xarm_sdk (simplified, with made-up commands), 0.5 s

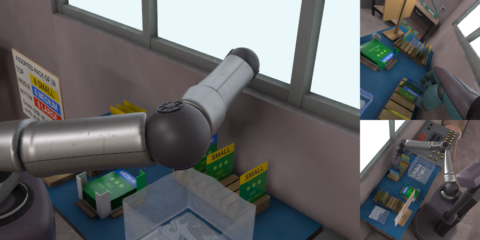R 561 93 153, 1 -4 -100, -21 98 -4, 15, tips 15 26 124, 15 68 126, 6 43 74, -10 40 66, -22 39 59. Base. Camera 51 -711 707, 43 77 -48, 87 -49 1
arm.set_servo_cartesian([560.5, 92.6, 153.0, -177.5, 0.0, -167.7])
arm.set_gripper_position(129)
arm.move_thumb(15.0, 26.0, 124.0)
arm.move_index(15.3, 68.0, 125.6)
arm.move_middle(5.8, 43.3, 73.9)
arm.move_ring(-10.1, 40.2, 66.1)
arm.move_little(-21.7, 39.1, 59.1)
base.move(0.0, 0.0, 0.0)

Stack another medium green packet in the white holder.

arm.set_servo_cartesian([561.5, 90.2, 136.0, -177.5, 0.0, -167.8])
arm.set_gripper_position(9)
arm.move_thumb(15.1, 36.1, 124.9)
arm.move_index(15.4, 58.0, 125.8)
arm.move_middle(5.7, 43.5, 74.1)
arm.move_ring(-10.1, 40.0, 65.4)
arm.move_little(-21.5, 39.0, 59.1)
base.move(0.1, 0.0, 0.0)
